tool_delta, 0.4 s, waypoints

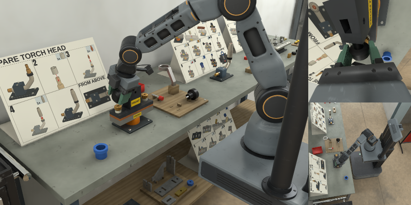R -120 475 1005, -28 93 24, 68 37 -64, 46. Base. Camera 616, 0 45 89, 100 -1 0

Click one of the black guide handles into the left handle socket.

R500501500500500500511 B500500501
